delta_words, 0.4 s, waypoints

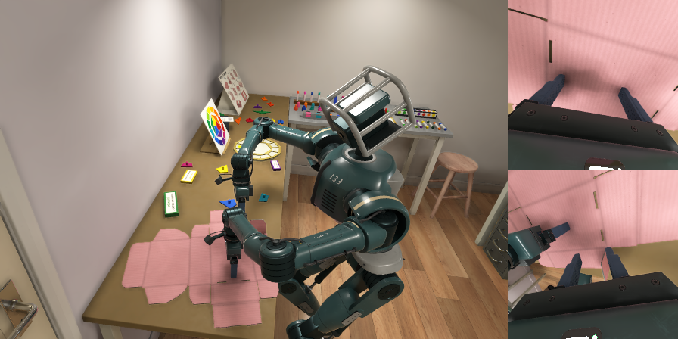R -12 810 984, 4 95 -29, -13 30 95, 45. L -36 901 826, -1 100 0, -14 0 99, 100. Base. Camera 916, 2 52 85, 100 -5 0

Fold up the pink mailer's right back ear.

R left 86 down 19 away 31 tipaway 8 tipleft 1 L down 16 near 1 tipaway 0 open 1 B500500500
